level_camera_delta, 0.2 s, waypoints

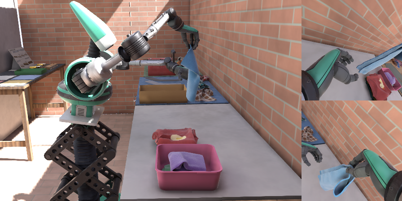R 211 151 1590, 22 97 11, 86 -25 44, 0, tips 20 36 126, 22 53 127, 6 50 125, -13 47 122, -27 49 109. L 204 353 1741, -6 38 -92, -99 -10 3, 45, tips 15 -17 124, 21 -77 125, 4 -77 126, -13 -77 122, -28 -79 109. Base. Camera 600, -1 27 96, 100 2 0

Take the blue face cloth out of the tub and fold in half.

R500500500500500500499t500543477i496475488m499490494r500500499l500500500 L503503493500495499500t500500500i500500500m500500500r500500500l500500500 B500500500
